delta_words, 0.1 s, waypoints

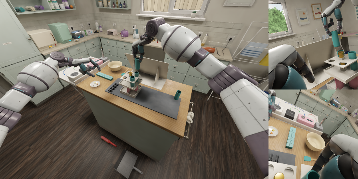R 28 338 706, 0 100 -1, -64 0 77, 16, tips 22 31 153, 23 81 155, 9 55 79. L -308 435 671, 56 83 -4, -68 43 -60, 27, tips 21 -25 153, 23 -91 155, 8 -54 93. Base. Head 0 43. Camera 649, 0 68 73, 100 0 0

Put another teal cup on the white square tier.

R left 50 away 15 ccw 1 close 14t501511497i502489497m500500500 L right 1 down 1 tipleft 1 close 1t500500500i500500500m500500499 B500500500
